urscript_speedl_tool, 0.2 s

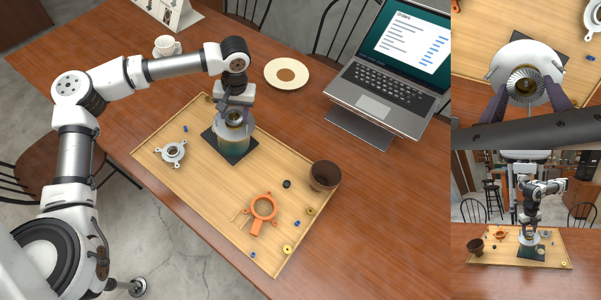R 13 627 489, 0 100 -1, -99 0 16, 57. Base. Camera 1537, -2 86 51, 100 2 0

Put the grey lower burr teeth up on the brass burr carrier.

speedl(in_tool([-0.001, 0.001, 0.023, 0.00, 0.00, 0.00]), a=5)
rq_move(149)
set_base([0.000, 0.000, 0.00])
